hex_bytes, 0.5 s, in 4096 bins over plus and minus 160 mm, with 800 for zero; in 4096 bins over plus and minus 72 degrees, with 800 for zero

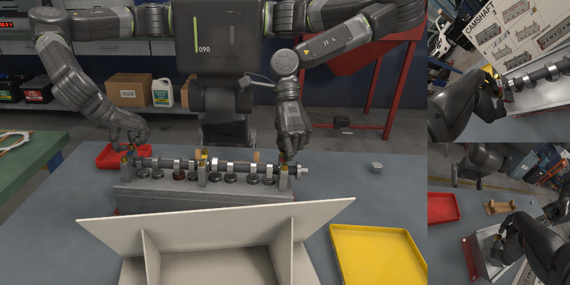R -224 420 694, -1 100 0, 82 1 57, 11, tips 18 29 107, 18 64 108, 6 45 64, -10 42 57, -22 41 52. L 165 419 647, 1 100 2, -10 -2 100, 12, tips 17 -27 106, 18 -64 108, 7 -45 63, -10 -43 56, -22 -42 51. Base. Camera 582, -1 50 86, 100 2 0

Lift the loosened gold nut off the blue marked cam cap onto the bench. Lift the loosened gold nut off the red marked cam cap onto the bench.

8007DA7FF7F4801CBEE6B8008008008008008008007F18568027FD8377FE80682281380080A8037F5CC0E4E8008008008008008007FE80F85380281F86A80D82083E800800800
